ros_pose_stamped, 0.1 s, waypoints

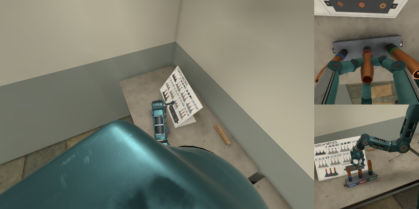R 325 319 131, -1 -1 -100, -78 -62 1, 19, tips 0 -16 151, 16 9 151, -16 9 151. Base. Camera 72 51 867, 34 40 -85, 76 -65 0
pose: {position: {x: 0.3250, y: 0.3194, z: 0.1305}, orientation: {x: 0.900, y: -0.436, z: -0.002, w: 0.004}}
gripper: {position: 0.0191}
thumb: {thumb_x: 0.0000, thumb_y: -0.0161, thumb_z: 0.1513}
index: {index_x: 0.0164, index_y: 0.0094, index_z: 0.1507}
middle: {middle_x: -0.0160, middle_y: 0.0093, middle_z: 0.1514}
base: {forward: 0.0000, left: 0.0000, turn_left: 0.000}

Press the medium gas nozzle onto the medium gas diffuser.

pose: {position: {x: 0.3248, y: 0.3191, z: 0.1182}, orientation: {x: 0.900, y: -0.436, z: -0.004, w: 0.008}}
gripper: {position: 0.0276}
thumb: {thumb_x: 0.0000, thumb_y: 0.0158, thumb_z: 0.1291}
index: {index_x: -0.0209, index_y: -0.0131, index_z: 0.1177}
middle: {middle_x: 0.0224, middle_y: -0.0134, middle_z: 0.1180}
